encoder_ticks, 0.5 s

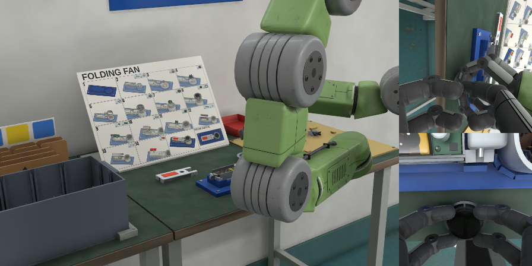R joints -30 -38 72 60 141 117 -87, 367 -33 791, 0 0 -100, -21 -98 0, 19, tips 19 -18 130, 18 17 130, -18 16 130, -18 -18 130. L joints -83 -44 24 107 95 91 57, 314 6 831, 84 -11 -52, 52 -7 85, 0, tips 0 0 147, 18 -11 108, -18 -11 108, -18 11 108. Torso joints 717. Base. Camera -369 913 1327, 68 -67 -31, -71 -70 -3
1707,1620,2872,2733,3650,3377,1058,19,19,-18,130,18,17,130,-18,16,130,-18,-18,130,1106,1551,2325,3267,3127,3086,2698,0,0,0,147,18,-11,108,-18,-11,108,-18,11,108,717,0,0,2048

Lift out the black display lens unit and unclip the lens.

1708,1623,2859,2735,3661,3361,1069,5,18,-10,125,18,2,123,-18,4,124,-18,-2,121,1087,1559,2321,3255,3111,3099,2714,0,0,0,146,18,-11,108,-18,-11,108,-18,11,108,717,0,0,2048
